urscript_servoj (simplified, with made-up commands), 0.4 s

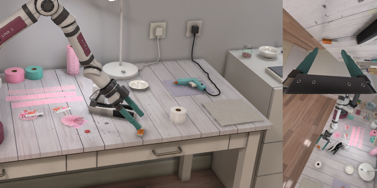R joints -19 48 106 -141 26 147, 538 116 52, 69 -5 -72, 7 100 0, 80. Camera 544 -1331 889, 0 89 -45, 100 3 5
servoj([-0.3337, 0.8439, 1.8560, -2.4629, 0.4562, 2.5735])
rq_move(0)

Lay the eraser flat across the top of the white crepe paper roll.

servoj([-0.3212, 0.9425, 1.8040, -2.5645, 0.4918, 2.6522])
